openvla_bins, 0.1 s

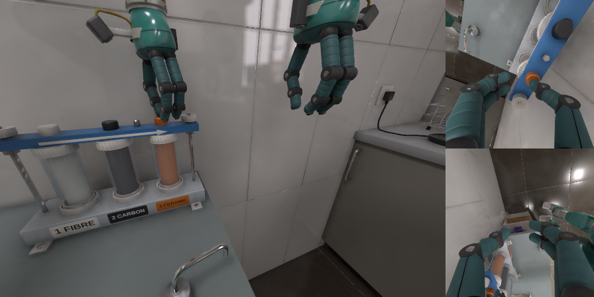R 139 -78 266, 1 92 39, 24 38 -90, 31, tips 0 -25 146, 12 23 147, -12 23 146. L -112 -74 305, 2 92 40, -68 -28 68, 31, tips 0 24 145, 12 -24 147, -12 -23 146. Base. Camera 1076, 0 -92 -39

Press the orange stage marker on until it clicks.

128 128 128 128 128 128 64 128 128 128 128 128 128 128 128 128 128 131 129 128 128 128 62 128 128 128 128 128 128 128 128 128 128 128 128
